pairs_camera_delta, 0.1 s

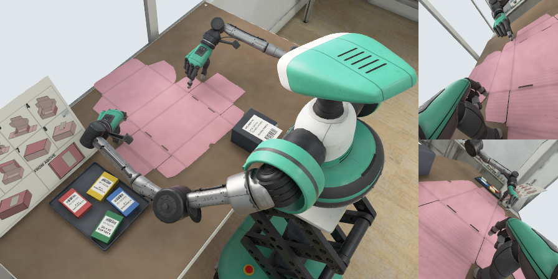R -50 -226 1579, -19 74 64, -56 46 -69, 50, tips 14 3 124, 16 91 126, 6 44 74, -10 40 66, -22 39 60. L -307 -34 1430, 2 36 93, -20 91 -35, 49, tips 14 -3 125, 15 -91 126, 6 -44 74, -10 -40 66, -21 -39 60. Base. Camera 1164, 3 -59 -80

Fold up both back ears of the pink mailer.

R: position x=+0 y=+7 z=+5 rotation rx=-1.0 ry=-0.2 rz=+0.1 grip=-1 thumb thumb_x=+1 thumb_y=+0 thumb_z=+1 index index_x=+0 index_y=+0 index_z=+0 middle middle_x=+0 middle_y=+0 middle_z=+0 ring ring_x=+0 ring_y=+0 ring_z=+0 little little_x=+0 little_y=+0 little_z=+0 | L: position x=+3 y=+2 z=+6 rotation rx=+0.3 ry=+0.3 rz=-0.2 grip=+1 thumb thumb_x=+1 thumb_y=+1 thumb_z=+0 index index_x=+0 index_y=+1 index_z=+0 middle middle_x=+0 middle_y=+0 middle_z=-1 ring ring_x=+0 ring_y=+0 ring_z=+0 little little_x=+0 little_y=+0 little_z=+0 | base forward=+0 left=+0 turn_left=+0.0
